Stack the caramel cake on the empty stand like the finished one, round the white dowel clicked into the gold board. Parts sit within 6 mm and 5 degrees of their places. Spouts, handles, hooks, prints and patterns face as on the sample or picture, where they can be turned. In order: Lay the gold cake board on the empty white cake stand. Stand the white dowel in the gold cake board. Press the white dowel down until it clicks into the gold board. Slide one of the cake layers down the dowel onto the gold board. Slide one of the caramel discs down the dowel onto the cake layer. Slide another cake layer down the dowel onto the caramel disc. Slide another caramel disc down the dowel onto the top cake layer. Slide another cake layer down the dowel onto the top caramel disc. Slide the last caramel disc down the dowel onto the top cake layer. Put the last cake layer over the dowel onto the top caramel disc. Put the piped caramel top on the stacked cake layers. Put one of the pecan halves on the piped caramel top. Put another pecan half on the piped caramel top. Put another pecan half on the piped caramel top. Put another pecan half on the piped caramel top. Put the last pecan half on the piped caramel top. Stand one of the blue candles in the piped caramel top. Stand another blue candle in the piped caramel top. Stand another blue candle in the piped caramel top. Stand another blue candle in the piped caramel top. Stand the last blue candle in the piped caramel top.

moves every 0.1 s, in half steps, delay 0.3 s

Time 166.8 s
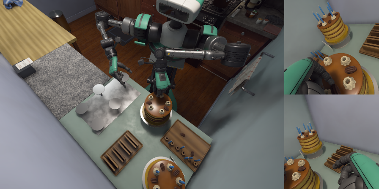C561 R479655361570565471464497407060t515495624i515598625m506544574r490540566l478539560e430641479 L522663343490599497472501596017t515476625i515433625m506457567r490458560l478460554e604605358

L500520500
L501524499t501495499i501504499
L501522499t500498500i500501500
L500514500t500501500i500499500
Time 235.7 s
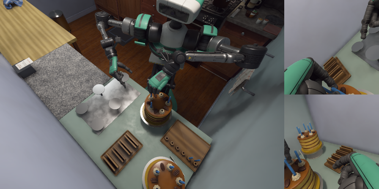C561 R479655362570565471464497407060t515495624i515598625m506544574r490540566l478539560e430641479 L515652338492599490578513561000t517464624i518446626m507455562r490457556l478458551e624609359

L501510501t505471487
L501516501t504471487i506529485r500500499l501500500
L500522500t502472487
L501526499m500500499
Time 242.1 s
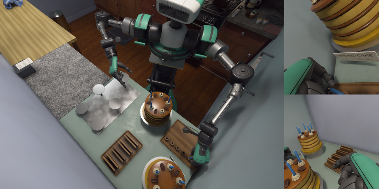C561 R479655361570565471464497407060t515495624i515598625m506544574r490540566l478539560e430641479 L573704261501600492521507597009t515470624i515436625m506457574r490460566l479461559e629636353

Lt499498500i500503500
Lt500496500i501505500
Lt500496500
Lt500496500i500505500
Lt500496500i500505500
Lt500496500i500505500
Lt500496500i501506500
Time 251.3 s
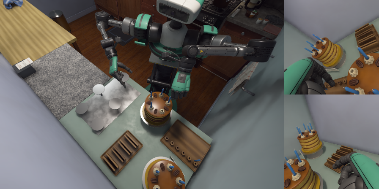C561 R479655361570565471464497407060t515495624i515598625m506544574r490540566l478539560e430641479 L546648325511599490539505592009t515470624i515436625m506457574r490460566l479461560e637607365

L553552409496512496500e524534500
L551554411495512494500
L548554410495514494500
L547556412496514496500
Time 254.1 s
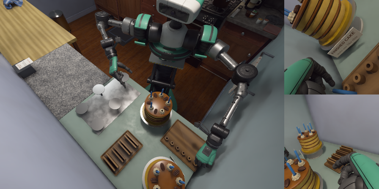C561 R479655361570565471464497407060t515495624i515598625m506544574r490540566l478539560e430641479 L582703258518594472571507570009t515470624i515436625m506457574r490460566l479461560e636639356

L501500501
L501500504t500498500i500502500
Lt500496500i500504500
Li500504500
Lt500496500i501504500
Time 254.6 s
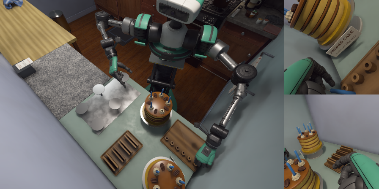C561 R479655361570565471464497407060t515495624i515598625m506544574r490540566l478539560e430641479 L582704258518594472571507570008t515470624i515436625m506457574r490460566l479461560e636639356

Lt500497500i501504500
Lt500497500i501504500
Lt500497500i500504500
Lt500496500i500505500
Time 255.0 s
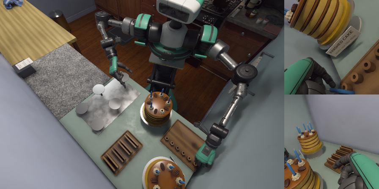C561 R479655361570565471464497407060t515495624i515598625m506544574r490540566l478539560e430641479 L582704258518594472571507570002t515466624i516441625m506457574r490460566l479461560e636639356

Lt500498499i500503499r500500499
Lt500493498i501507497m500500498r500500498l500500498
Lt501489496i502511495m501500497r500500497
Lr500500497l501500497
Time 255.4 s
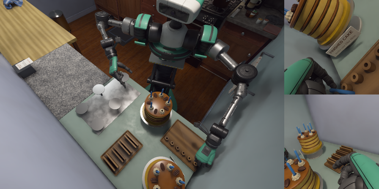C561 R479655361570565471464497407060t515495624i515598625m506544574r490540566l478539560e430641479 L582704258518594472571507570000t515464625i516444626m506457574r490460566l479461560e636639356

Lt502488496m500500497r500500497
Lm500500497r500500497l501499497
Li502511496m500500497r500500497
hold
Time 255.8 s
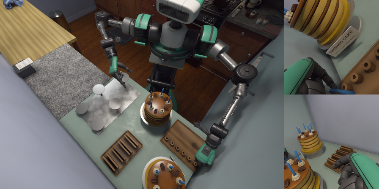C561 R479655361570565471464497407060t515495624i515598625m506544574r490540566l478539560e430641479 L582704258518594472571507570000t515463624i516445625m507457571r490460563l479461557e636639356

L500498500m500500497r500500497l500500498
L500486500e500488500
L500470500
L500454503m500500497r499499498l500499498
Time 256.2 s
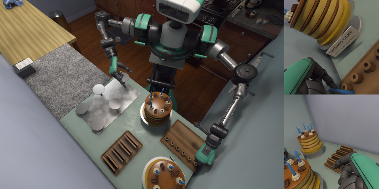C561 R479655361570565471464497407060t515495624i515598625m506544574r490540566l478539560e430641479 L582704258518594472571507570000t515463624i517445625m507457568r491460560l479460555e636639356

L500446506
L488442514500502500500
L475440526500504500500m500499499r500498499l500499499
L461434543e512466511
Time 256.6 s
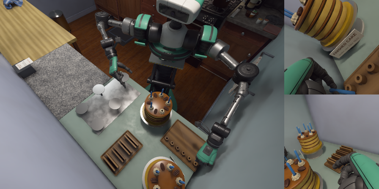C561 R479655361570565471464497407060t515495624i515598625m506544574r490540566l478539560e430641479 L582697258518594472571507570000t515463624i517445625m507456565r490459557l479459552e637635357

L450430558503504500500e514460512
L441430569e508462512
L437434573501504499500e504466510
L434434573500504500500e498468507
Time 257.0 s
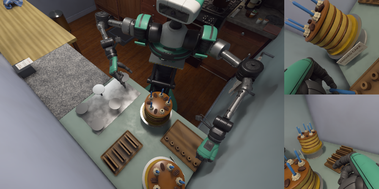C561 R479655361570565471464497407060t515495624i515598625m506544574r490540566l478539560e430641479 L576684265517594472572507569000t515463624i517445625m507456563r490458556l478458551e640628359

L435438575e495468507
L434440576500502500500e487466504
L432442577500504500500e481462503
L431444579
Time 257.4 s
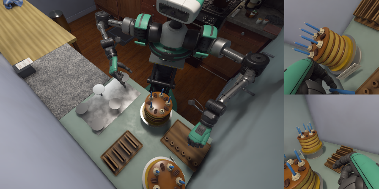C561 R479655361570565471464497407060t515495624i515598625m506544574r490540566l478539560e430641479 L563671280517594471574507567000t515463624i517445625m507455563r490457556l478458551e640622361

L431446579503504500500
L429450580503504500500
L432454577500504500500
L438464572500504500500
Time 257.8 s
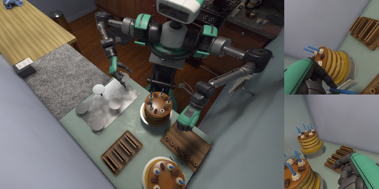C561 R479655361570565471464497407060t515495624i515598625m506544574r490540566l478539560e430641479 L549659296516594471575507565000t515463624i517445625m507455563r490457556l478458551e636614361

L446472562e466470501
L458482549501504499500e473474503
L471492534
L486498518501502501500
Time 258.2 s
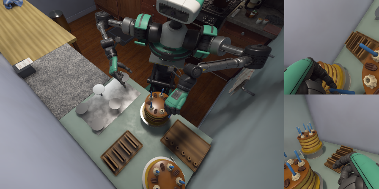C561 R479655361570565471464497407060t515495624i515598625m506544574r490540566l478539560e430641479 L535650311515594471577507563000t515463624i517445625m507455563r490457556l478458551e629608361

hold
L500500500
hold
hold
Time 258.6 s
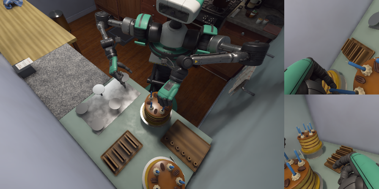C561 R479655362570565471464497407060t515495624i515598625m506544574r490540566l478539560e430641479 L530649317515594471578507562000t515463624i517445625m507455563r490457556l478458551e626606361

L499504499499500499500
L499508499497500497500
L500512500
L500514500
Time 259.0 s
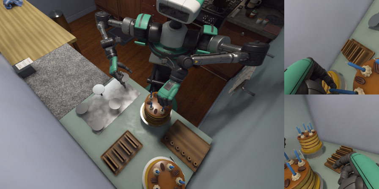C561 R479655361570565471464497407060t515495624i515598625m506544574r490540566l478539560e430641479 L530649317515594471578507562000t515463624i517445625m507455563r490457556l478458551e626606361

L500514500
L500512500
L500510500
L501512501
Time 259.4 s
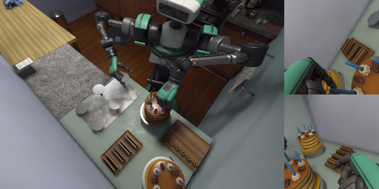C561 R479655361570565471464497407060t515495624i515598625m506544574r490540566l478539560e430641479 L530652317516594470578507562000t515463624i517445625m507455563r490457556l478458551e626607360

hold
hold
L501506499
hold
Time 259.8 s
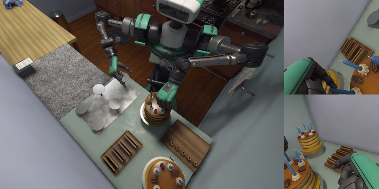C561 R479655362570565471464497407060t515495624i515598625m506544574r490540566l478539560e430641479 L530653317516594469578507562000t515463624i517445625m507455563r490457556l478458551e626607360

Lt504485495i502513495
Lt505477490i504522490
L500508500t506472487i505526487
L500512500t505473487
L500518500i505527487
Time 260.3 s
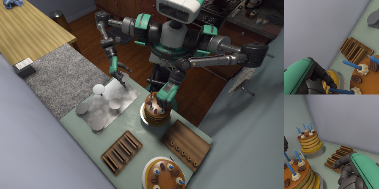C561 R479655362570565471464497407060t515495624i515598625m506544574r490540566l478539560e430641479 L530653317516594469578507562000t515462624i516445625m507455563r490457556l478458551e626608360

L501522499
L501524499
L501526499
L501526499t505475488i505528485
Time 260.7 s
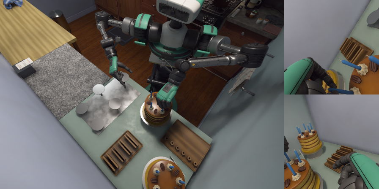C561 R479655362570565471464497407060t515495624i515598625m506544574r490540566l478539560e430641479 L529655317516594469578507562000t515460623i517444625m507455563r490457556l478458551e626608360

L501520499
L501514499
L501506499
L501498499t505480492i504521491
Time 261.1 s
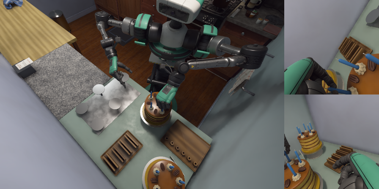C561 R479655362570565471464497407060t515495624i515598625m506544574r490540566l478539560e430641479 L529657317515594469578508562000t514461623i516444625m507455563r490457556l478458551e626609359

L501496499t501493498i501507498e498492504
L501496499t499500500i500499500
Lt499501500i500499500
L500498500t500501499i500498499
